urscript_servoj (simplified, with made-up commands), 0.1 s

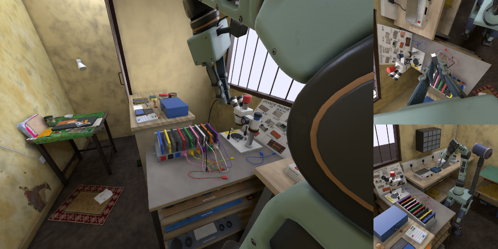R joints -24 -9 -20 74 -30 110 139, 336 -123 1283, 6 -43 -90, -55 74 -38, 15. Torso joints 228. Base. Camera 6 107 1391, 83 -27 -48, -31 -95 0
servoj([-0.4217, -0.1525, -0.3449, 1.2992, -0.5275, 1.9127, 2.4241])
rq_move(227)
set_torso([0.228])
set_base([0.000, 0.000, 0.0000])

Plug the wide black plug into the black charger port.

servoj([-0.4466, -0.1355, -0.3168, 1.2805, -0.4952, 1.9264, 2.3743])
rq_move(255)
set_base([0.000, 0.000, 0.0002])
